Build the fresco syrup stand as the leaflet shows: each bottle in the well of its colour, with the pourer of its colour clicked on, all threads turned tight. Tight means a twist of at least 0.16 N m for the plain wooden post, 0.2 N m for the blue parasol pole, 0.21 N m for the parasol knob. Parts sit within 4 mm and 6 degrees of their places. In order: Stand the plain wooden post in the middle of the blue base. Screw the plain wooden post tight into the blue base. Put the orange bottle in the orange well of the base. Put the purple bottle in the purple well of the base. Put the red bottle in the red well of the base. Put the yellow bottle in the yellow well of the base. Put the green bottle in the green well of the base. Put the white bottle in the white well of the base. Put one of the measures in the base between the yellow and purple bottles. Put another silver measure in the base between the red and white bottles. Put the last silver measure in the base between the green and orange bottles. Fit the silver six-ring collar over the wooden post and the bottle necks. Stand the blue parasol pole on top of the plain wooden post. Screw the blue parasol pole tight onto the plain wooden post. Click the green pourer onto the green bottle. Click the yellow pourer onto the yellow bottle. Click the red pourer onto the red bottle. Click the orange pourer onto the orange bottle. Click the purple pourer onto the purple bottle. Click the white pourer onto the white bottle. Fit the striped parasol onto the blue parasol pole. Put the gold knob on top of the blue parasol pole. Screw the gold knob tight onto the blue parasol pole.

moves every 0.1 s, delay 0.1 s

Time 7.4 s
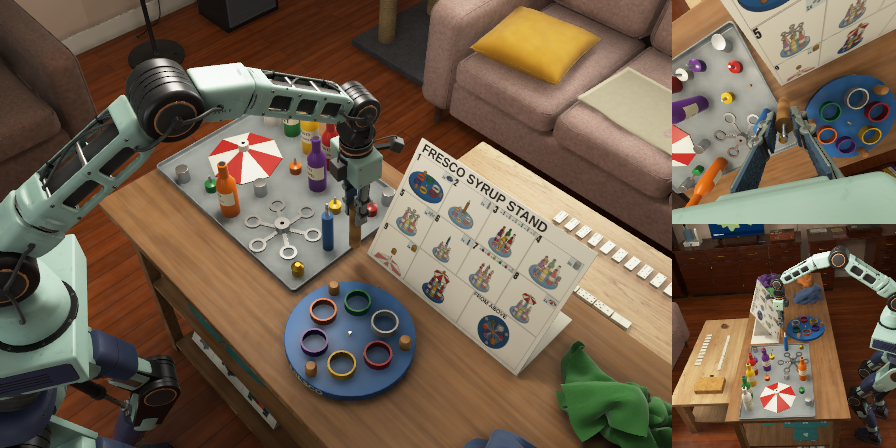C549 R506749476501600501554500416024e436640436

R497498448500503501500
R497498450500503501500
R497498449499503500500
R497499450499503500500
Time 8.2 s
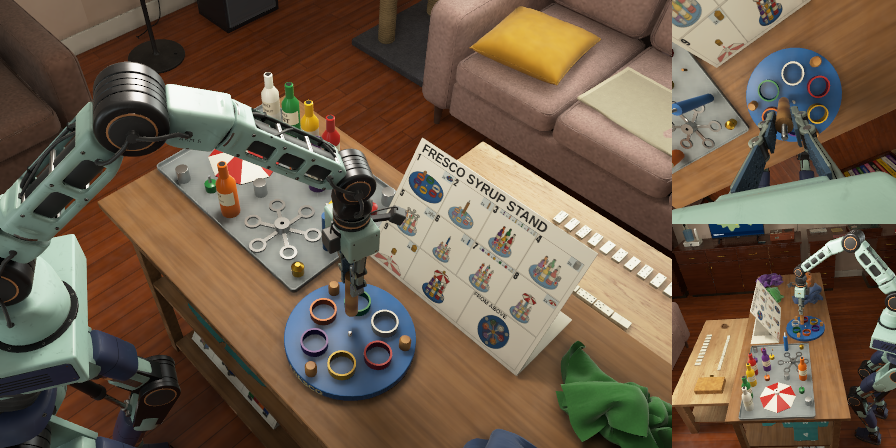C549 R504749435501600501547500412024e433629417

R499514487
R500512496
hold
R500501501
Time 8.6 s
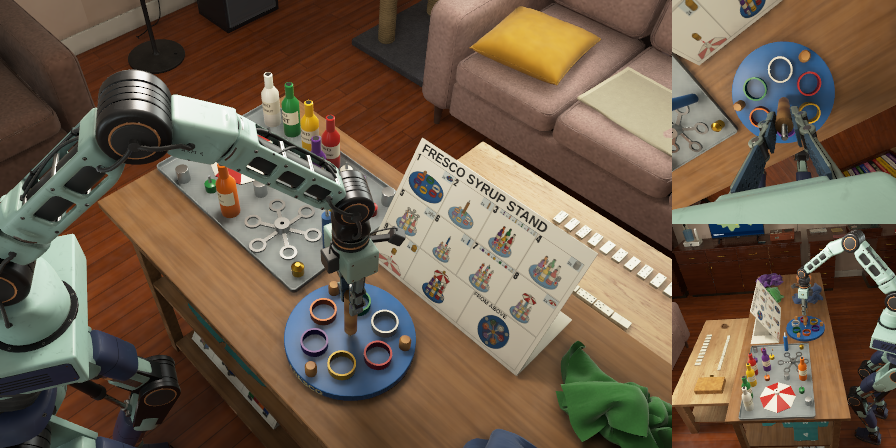C549 R503754430501600500546499411024e434630415

hold
R500500500
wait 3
R500501501
R500503501
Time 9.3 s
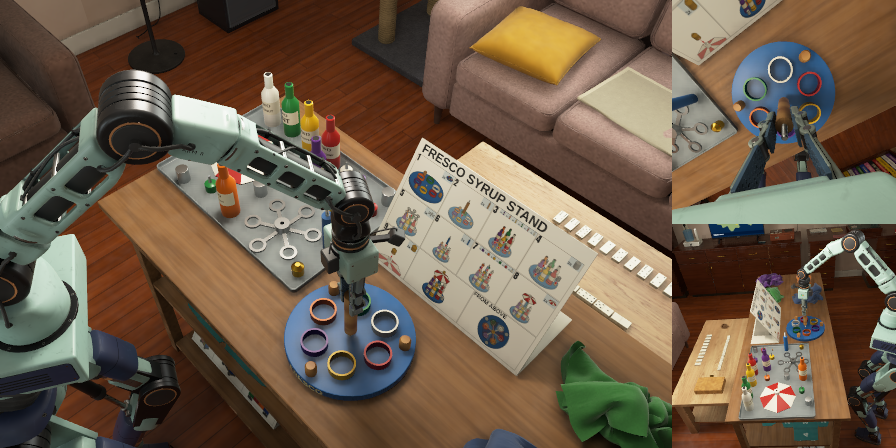C549 R503755430501600500546499411024e434631415

R500506500
R500507500
R500507500
R499506500
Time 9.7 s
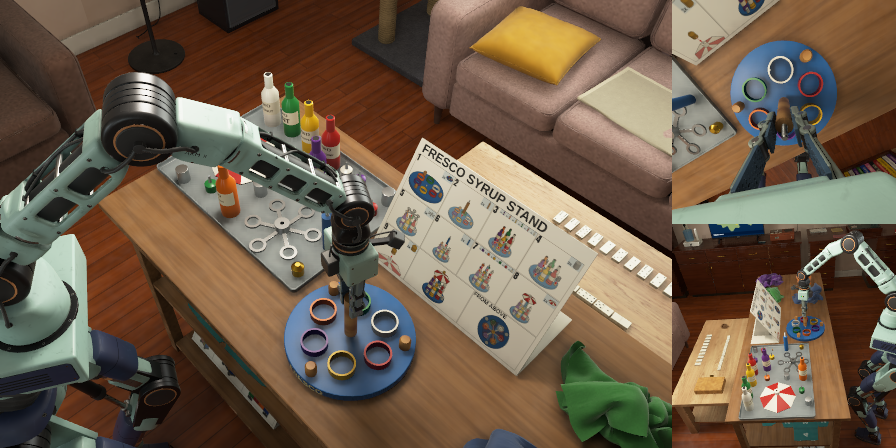C549 R503757430501600500546499411024e435632415

R499507500
R500508500500500501500
R500509500
hold
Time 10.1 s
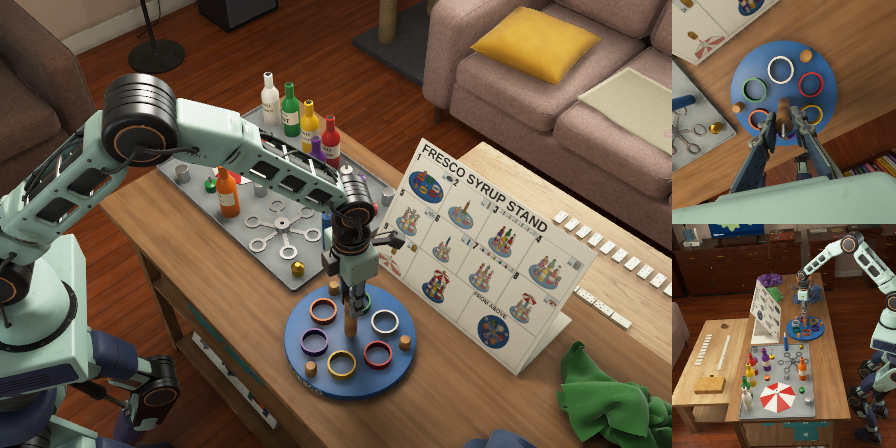C549 R504757430501600500546500411024e436632415

hold
R498503500
R498497499
R498493499
R500491500
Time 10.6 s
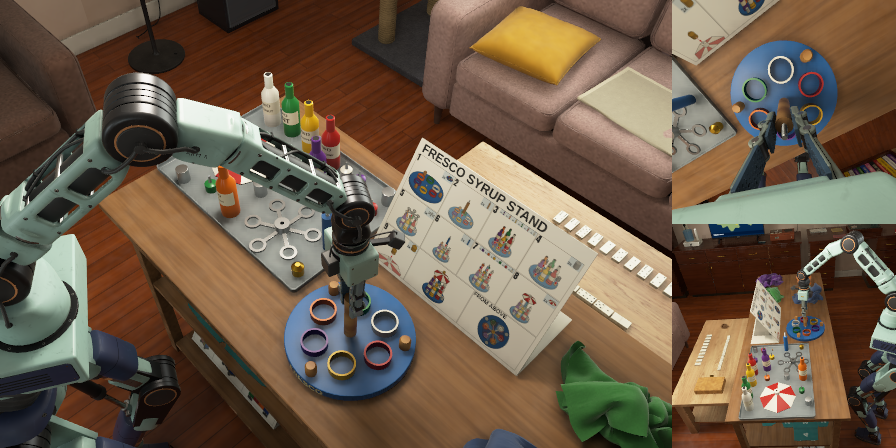C549 R503756430501600500546500411024e435631415

hold
hold
hold
R500499500
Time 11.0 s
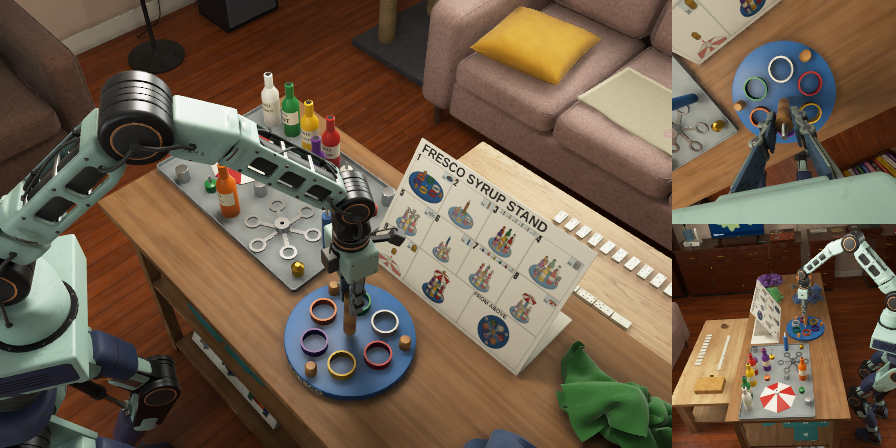C549 R503754430501600500546500411024e435631415

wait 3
R500502500
R500504500500500499500
R499505500
R499506500
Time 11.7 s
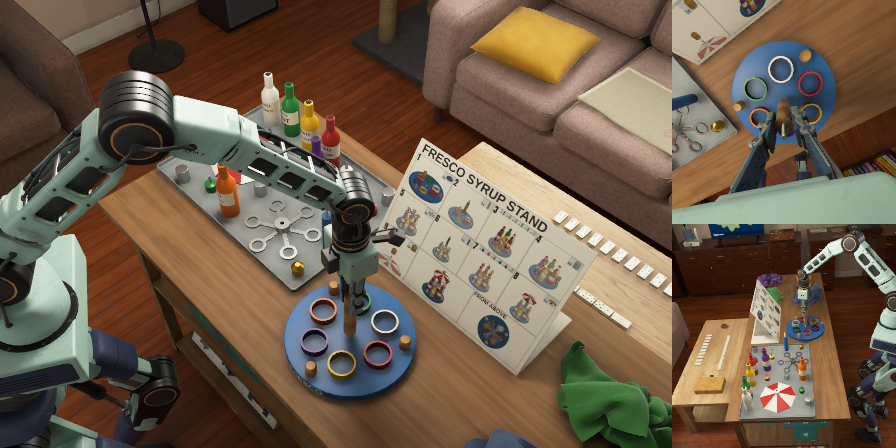C549 R503755430501600500546499411024e435631415

R500507500
R500507500
R500505500
R500503500
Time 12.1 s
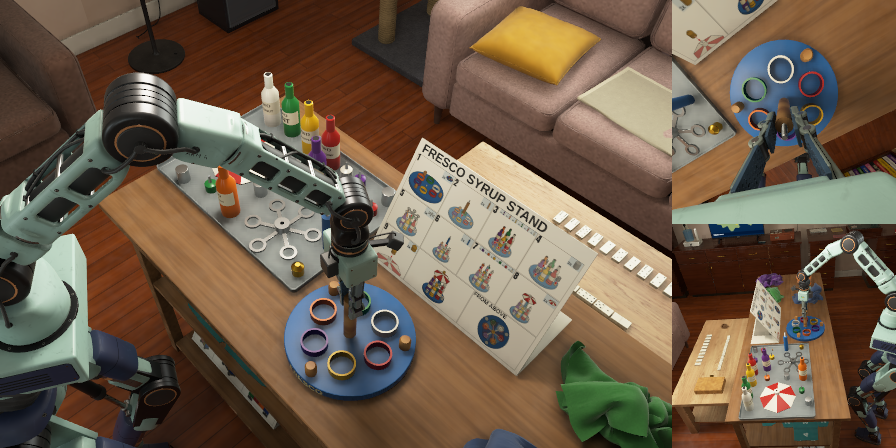C549 R503758430501600500546499411024e436632415

hold
hold
R500501500500500500518
hold
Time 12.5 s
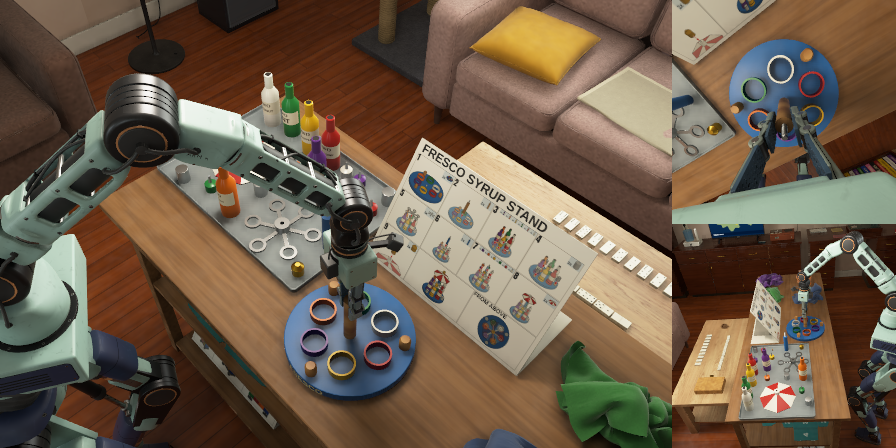C549 R503759430501600500546499411024e436632415

hold
hold
hold
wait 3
R500497500500500501500
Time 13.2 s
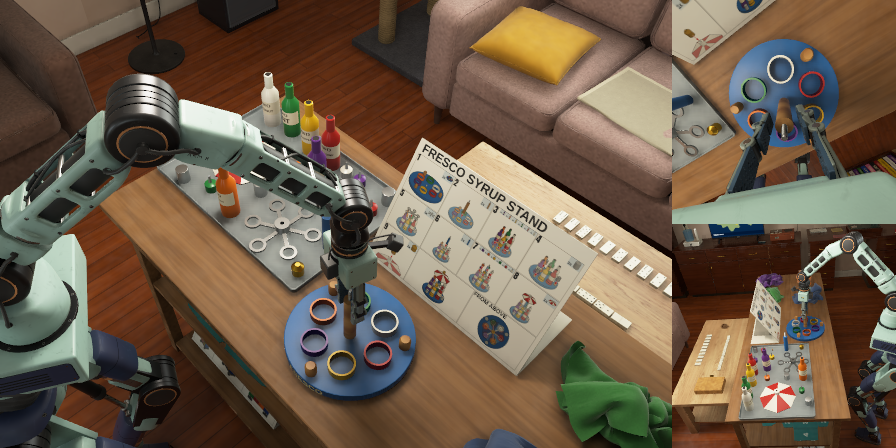C549 R503759430501600500546499411042e436632415

R499494500500500502460
R499495500500500501460
R500499500500500500460
R500500500499500500464
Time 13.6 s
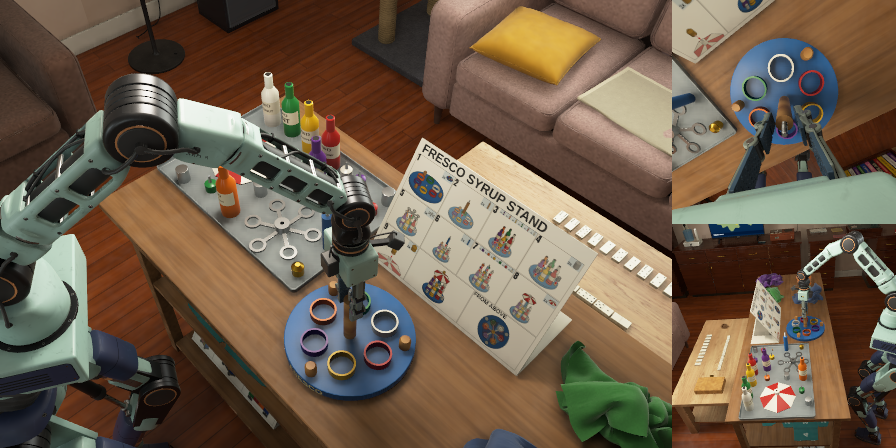C549 R503757430500600500546500411030e436632415

hold
hold
R500501500
hold
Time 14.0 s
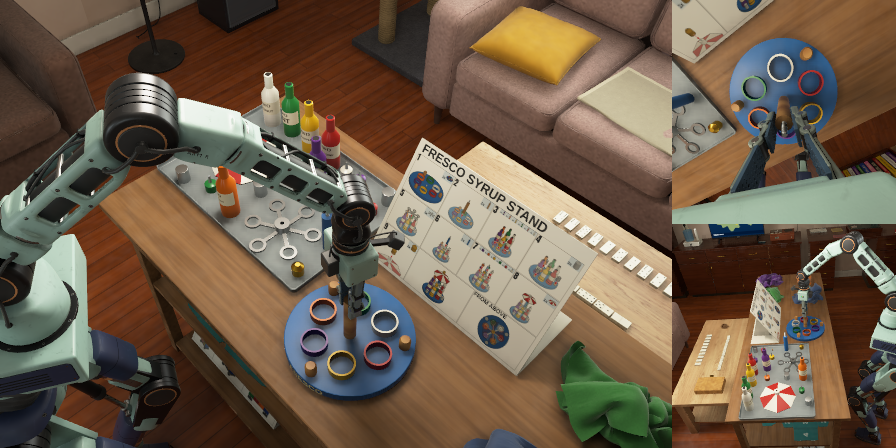C549 R503757430500600499546499411024e436632416

R500502500500503500500
R500503500500522500500
R500503500500542500500
R500503501500551500500
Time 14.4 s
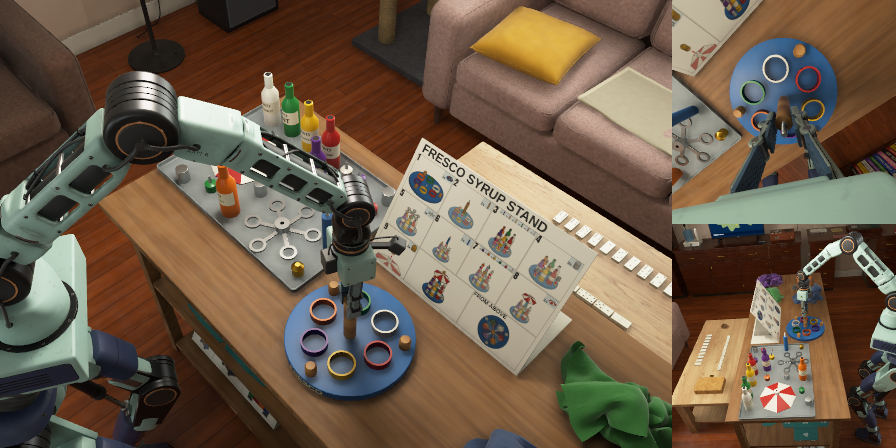C549 R503757430500600499525499403024e436632417

R500502501500553500500
R500502500500552499500
R500502500500553499500
R500502500500553499500
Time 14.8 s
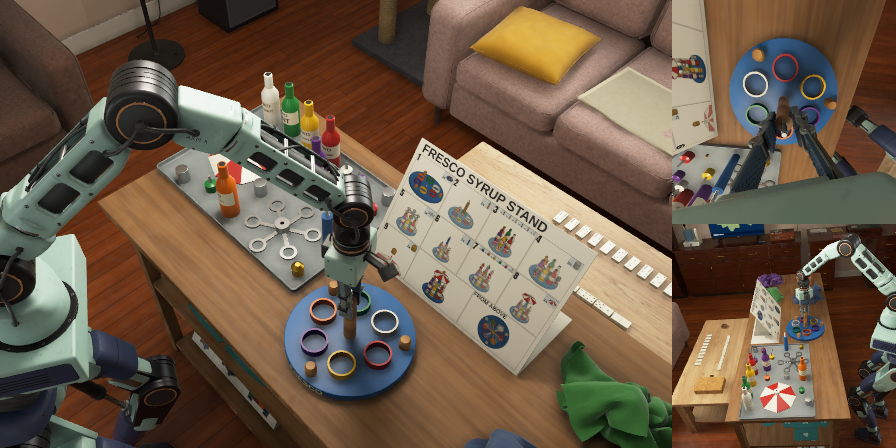C549 R503757430500600499450499413024e434633424

R500502501500553500500
R500502501500552499500
R500502501500553499500
R500502500500553499500
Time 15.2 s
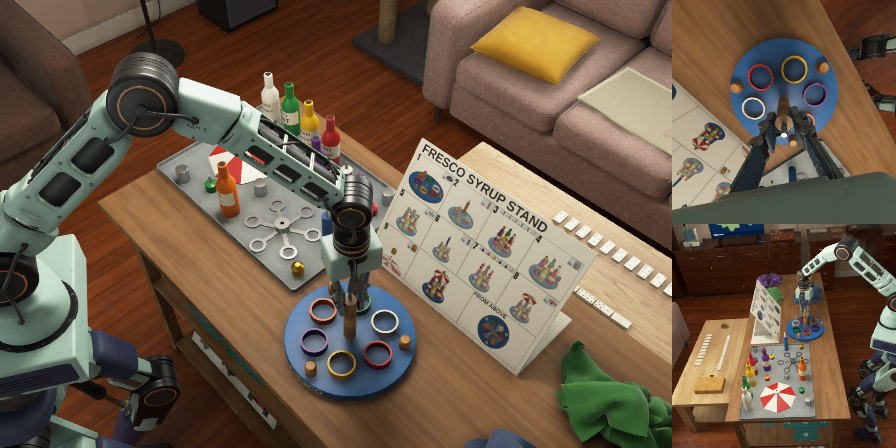C549 R503757430499600499401499485024e433635433

R500502501500553499500
R500502501500553499500
R500502501500553500500
R500502501499553500500
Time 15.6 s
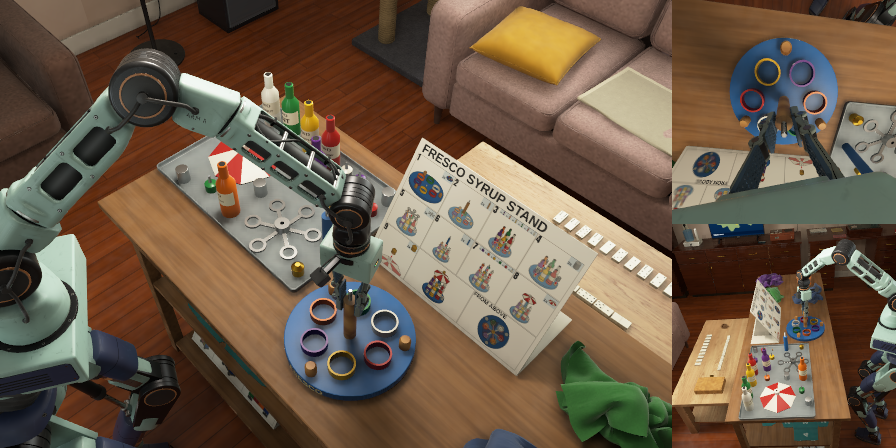C549 R503757430499600500414499551024e432636438

R500502501499549500500
R500502501500530500500
R500502501500512499500
hold
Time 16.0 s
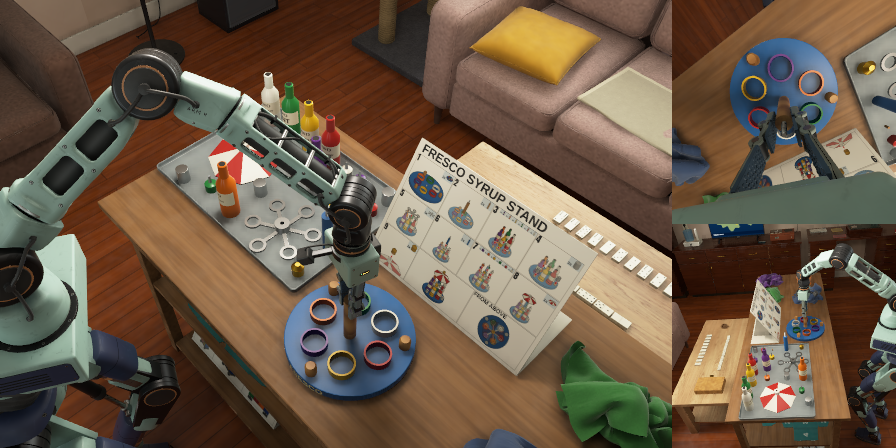C549 R503757430500600500455500589024e431639444

hold
R500502501499500500512
hold
hold
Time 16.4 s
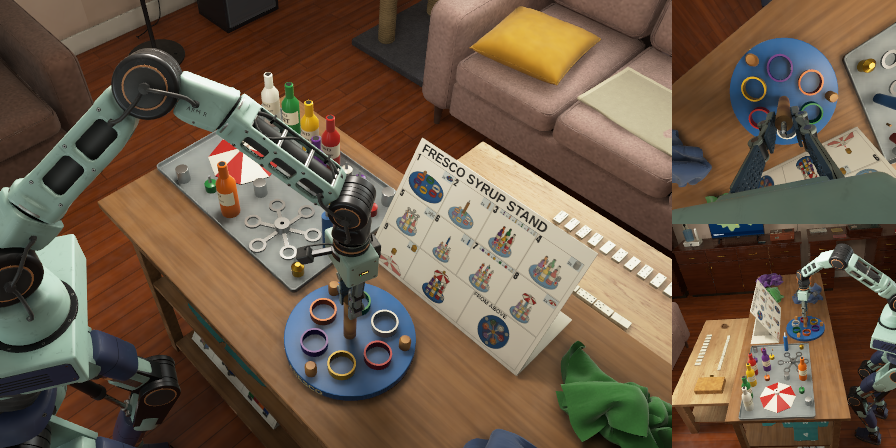C549 R503758430499600499456500590029e431639444

hold
R500500500500496500500
R500500500500477500500
R500500500500457500500
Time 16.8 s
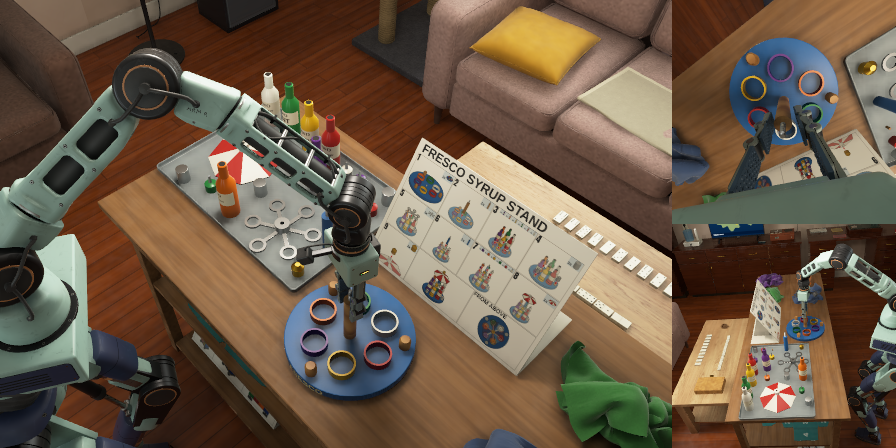C549 R503758430500600499449501586036e431640444

R500500499500448500500
R500500500500445500500
R500499500500445501500
R500499500500445501500
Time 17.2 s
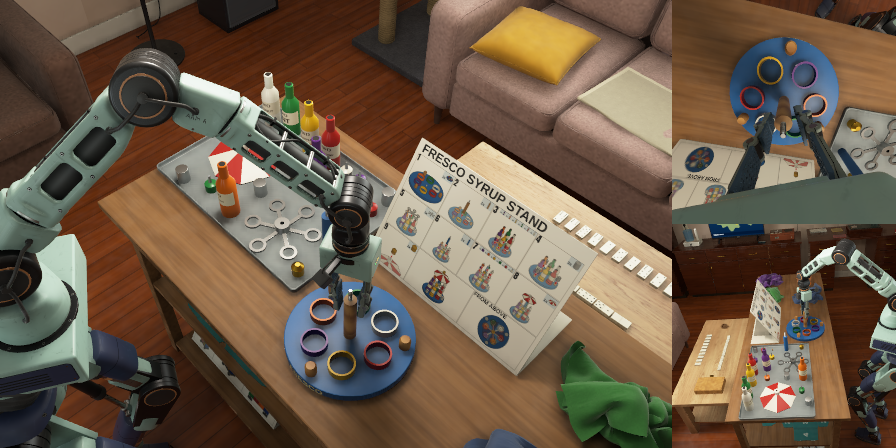C549 R503758430500600499403500525036e432636438

R501500500501445500500
R500501499500445500500
R500500499500445500500
R500499501500446501500
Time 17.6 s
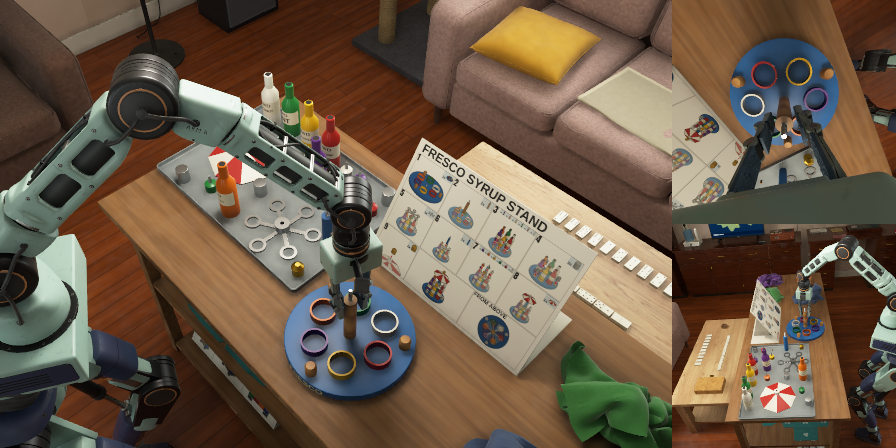C549 R503758430500600499417500445036e433634430

R500500500500446501500
R500501500500445500500
R499500500500446500500
R499500500500445501500
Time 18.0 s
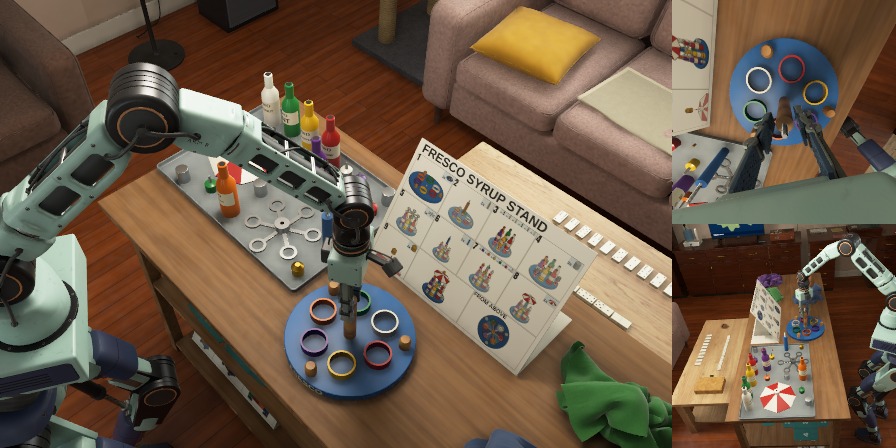C549 R503758430500600499484499401036e435633422

R501500500500445501500
R501500499500446500500
R500500500500446500500
R499500500500445500500
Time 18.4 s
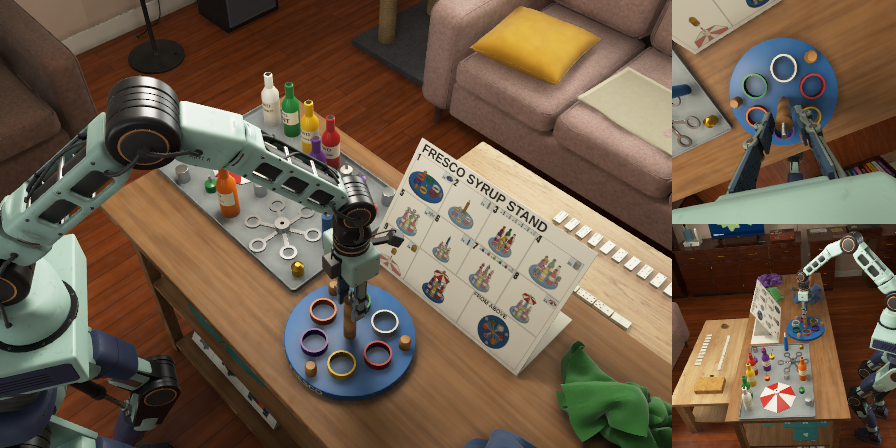C549 R503758430500600499563499422036e436633415

R500500500500445501500
R500500499500446501500
R500500500500445501500
R500501500500446500500
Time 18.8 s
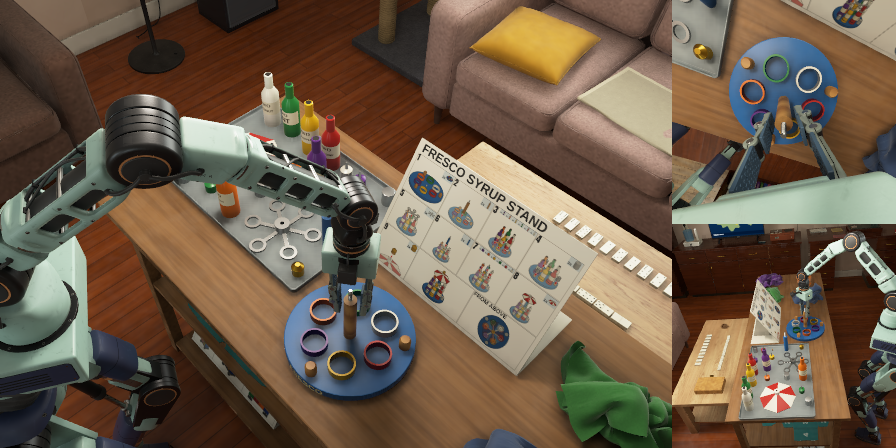C549 R503758430500600499600500495036e438634407

R500500500500446500500
R499500500500446501500
R500500500500446501500
R501501500501446500500
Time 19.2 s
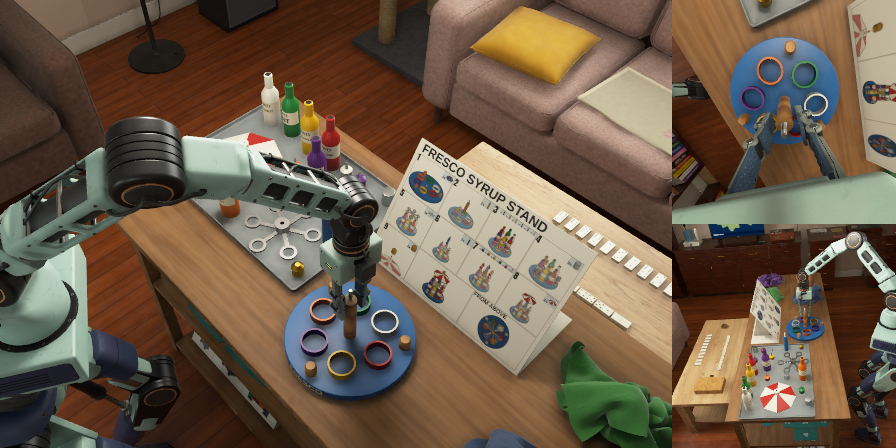C549 R503758430499600499564501577036e440636398

R500500500501445500500
R499500500500449500500
R500500500500468500500
hold
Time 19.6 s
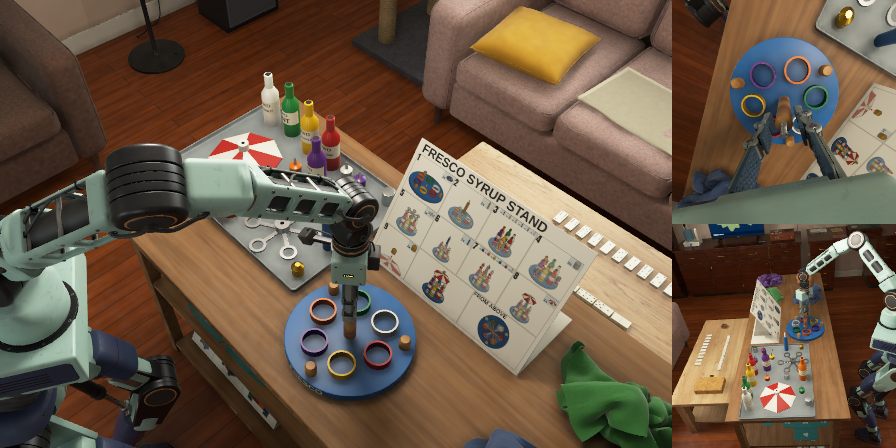C549 R503758430500600500501500600036e441639391

R500500500500499500500
R500500500500500500463
hold
hold
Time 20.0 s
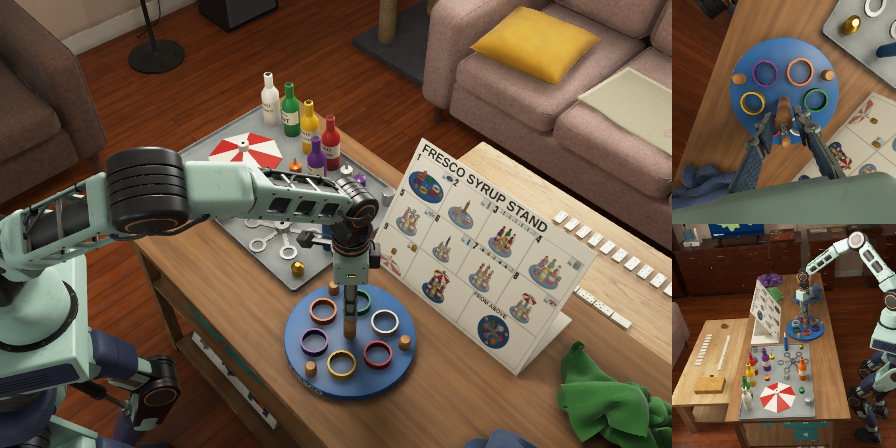C549 R503758430500600500499500600029e441639391

hold
hold
hold
R500500500500504500500
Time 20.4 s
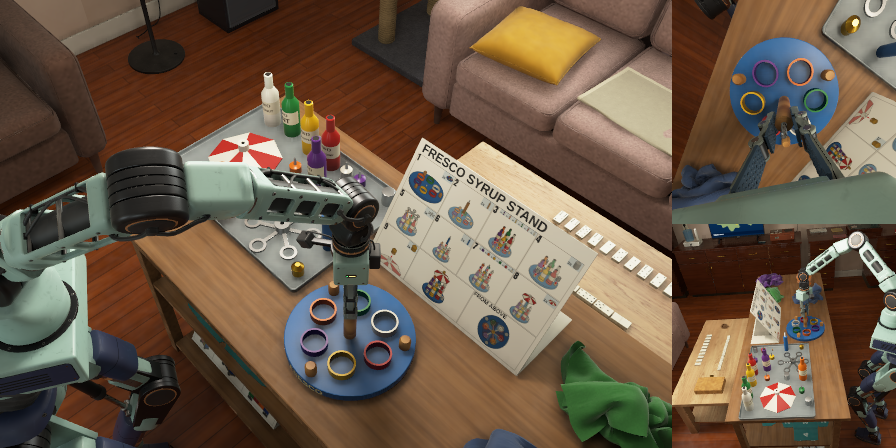C549 R503758430500600500499500600024e441639391

R500500500500523500500
R500500500500544500500
R500500500500553500500
R500500500500554500500
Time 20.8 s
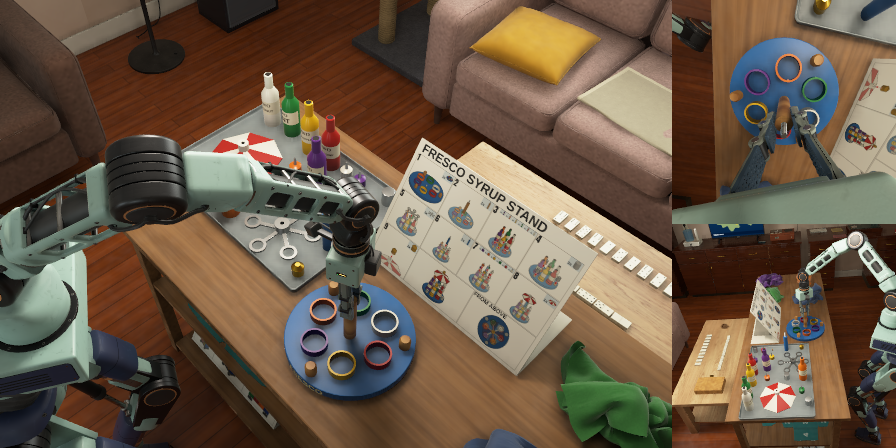C549 R503758430500600500543500590024e440638394

R500500500500554500500
R500500500499554499500
R500500500499555499500
R500500500500555500500
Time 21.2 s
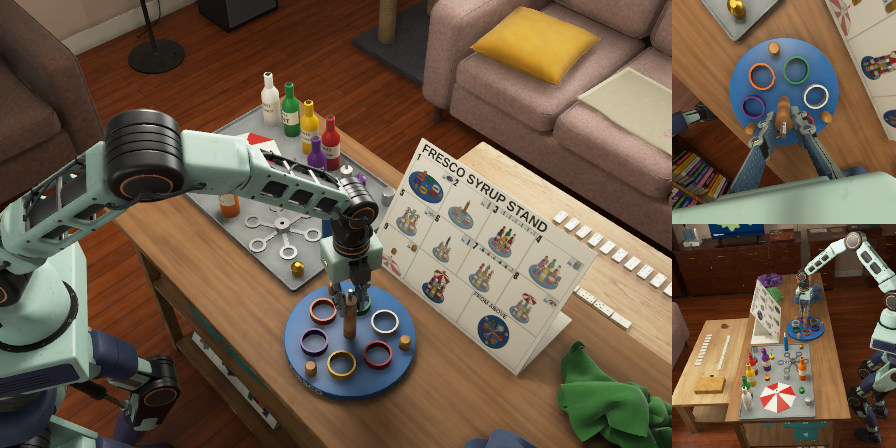C549 R503758430500600500596501529024e439635402

R500500500500554500500
R500500500499554500500
R500500500499554500500
R500500500500554499500
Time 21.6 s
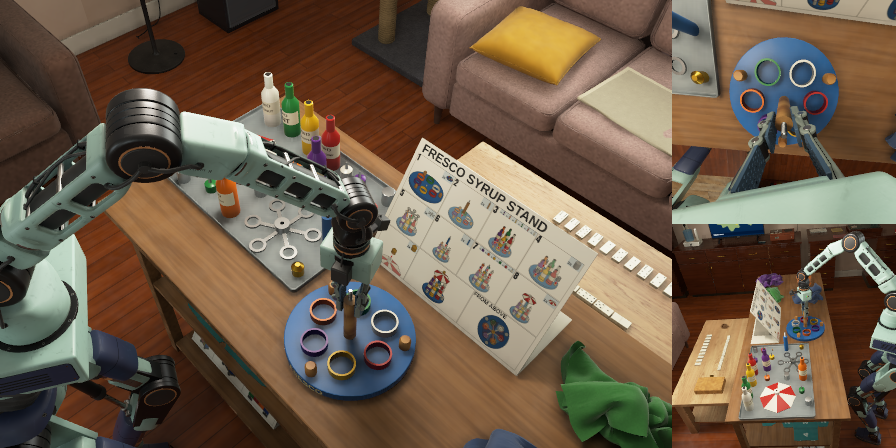C549 R503758430499600500586501449024e437633409

R500499500500555499500
R500499500499555500500
R500499500499554500500
R500499500499554500500
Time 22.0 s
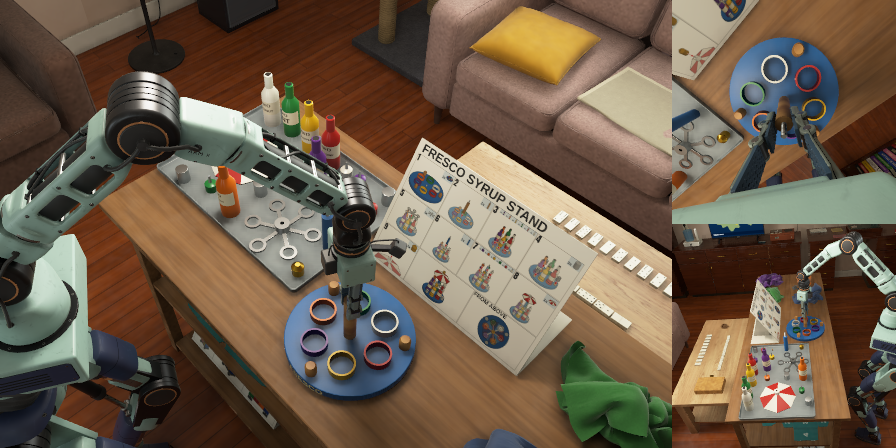C549 R503758430499600500519500402024e436633417

R500499500499554500500
R500499501499554500500
R500499501499554500500
R500499501499555500500
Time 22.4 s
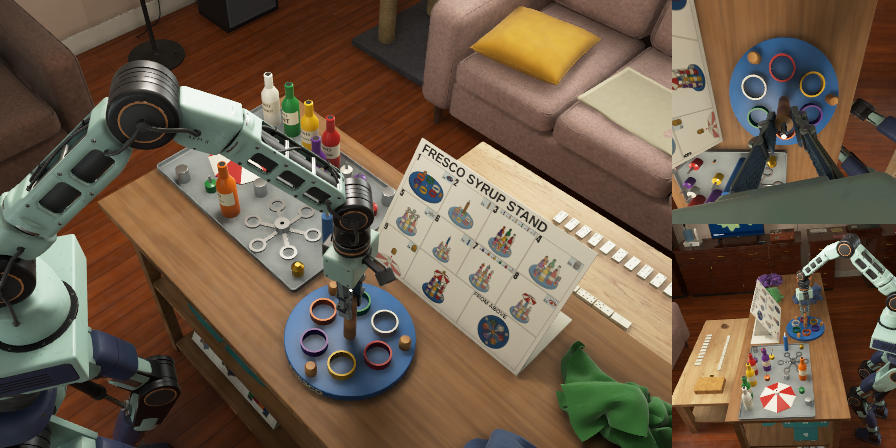C549 R503758430499600500441500419024e435633424

R500499501499555500500
R500499501499555500500
R500499501500555500500
R500499501500555500500
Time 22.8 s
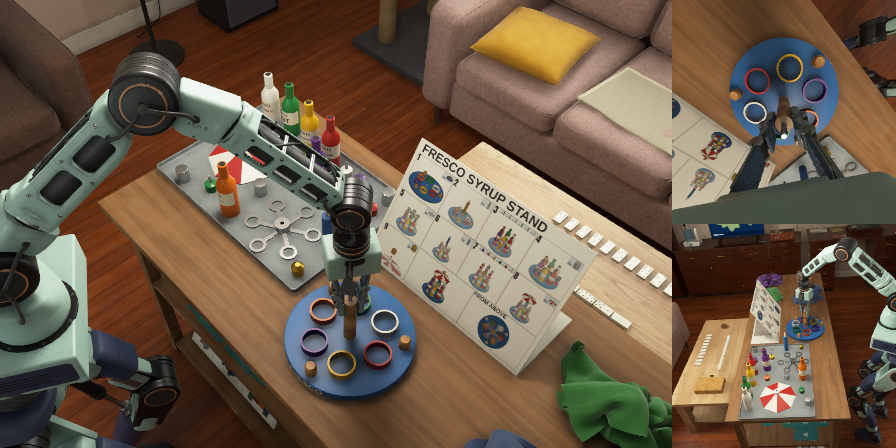C549 R503758430500600500401500490024e433635432

R500499501499554500500
R500499501499554500500
R500499501500554500500
R500499501500551499500
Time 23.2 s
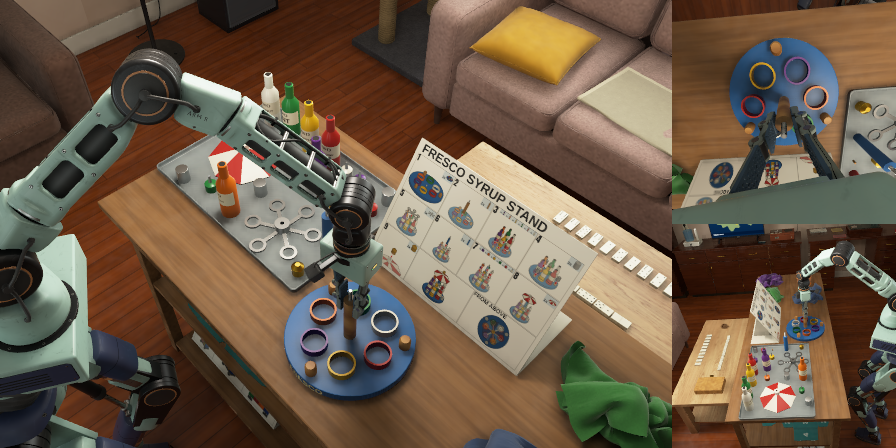C549 R503758430499600500426500567024e432638440

R500499501500531499500
R500499500500511500500
hold
hold
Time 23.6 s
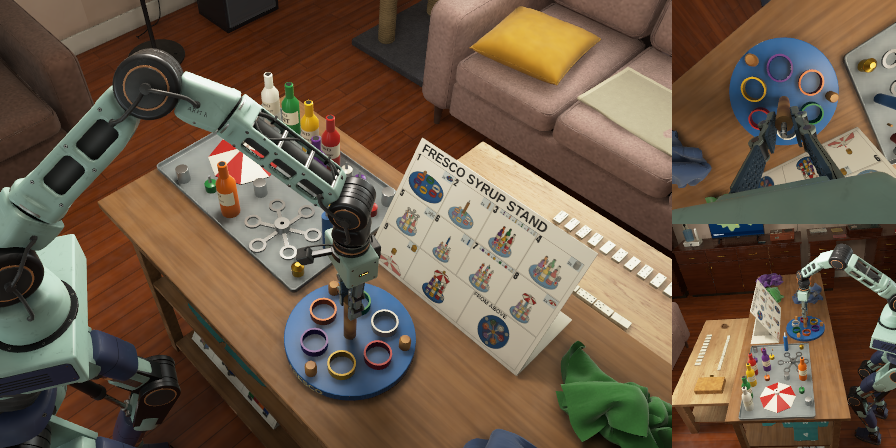C549 R503758430500600500456500590024e431640444

hold
hold
hold
R499498500
hold
hold
R499498500500500500512
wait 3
